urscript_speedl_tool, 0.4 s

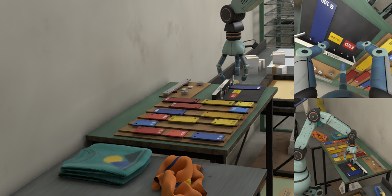R 323 474 1934, 1 100 2, -39 2 -92, 78, tips 0 -47 147, 40 24 147, -41 24 147. Base. Camera 559, -2 27 96, 100 7 0

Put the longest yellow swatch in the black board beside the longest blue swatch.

speedl(in_tool([0.003, 0.268, -0.004, 0.00, 0.01, 0.05]), a=5)
rq_move(115)
set_thumb([0.000, 0.000, 0.000])
set_index([0.000, 0.000, 0.000])
set_middle([0.000, 0.000, 0.000])
set_base([0.000, 0.000, 0.000])
